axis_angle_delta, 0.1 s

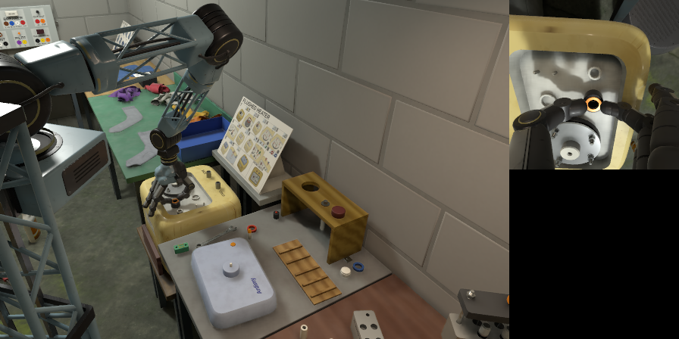R 615 -81 24, 0 -1 -100, -67 75 0, 20, tips 0 -23 158, 30 101 173, 0 20 160, -30 105 172. Camera -456 -644 878, 83 19 -52, 23 -97 0

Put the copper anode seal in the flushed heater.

position: 0.0 0.0 0.0; rotation: -0.80 -0.36 0.47 0.1; gripper: 2.4; thumb: 0.0 -0.3 0.0; index: 0.0 0.0 0.0; middle: 0.0 0.3 0.0; ring: 0.0 0.3 -0.2
